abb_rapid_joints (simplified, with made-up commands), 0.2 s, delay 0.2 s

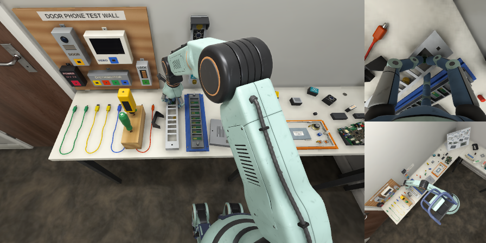R joints -23 47 76 -3 42 98, 562 251 28, 11 7 -99, 29 -96 -3, 25, tips 0 -13 144, 9 5 143, -31 23 147. Torso joints 249. Base. Camera 42 208 682, 52 -1 -85, -1 -100 0
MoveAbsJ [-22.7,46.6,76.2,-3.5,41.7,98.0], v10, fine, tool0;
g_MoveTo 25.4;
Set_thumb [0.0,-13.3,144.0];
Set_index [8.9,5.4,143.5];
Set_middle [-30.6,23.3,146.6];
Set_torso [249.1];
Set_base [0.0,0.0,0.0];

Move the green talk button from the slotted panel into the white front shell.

MoveAbsJ [-22.8,46.3,76.4,-3.4,41.6,98.2], v20, fine, tool0;
g_MoveTo 10.5;
Set_thumb [0.0,-13.8,145.0];
Set_index [9.9,5.4,144.5];
Set_middle [-23.5,13.7,144.5];
